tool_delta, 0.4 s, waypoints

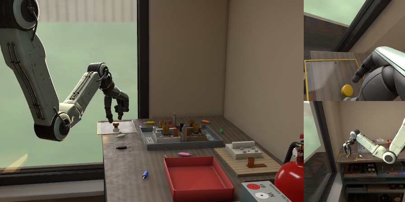R -165 451 1616, 0 100 1, 59 -1 81, 22, tips 20 28 148, 20 86 150, 8 52 89, -13 49 79. Base. Camera 500, 0 22 97, 100 0 0

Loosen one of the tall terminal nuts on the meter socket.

R471509481500501515497t500500500i500499500m500500500r499500501 B500500500
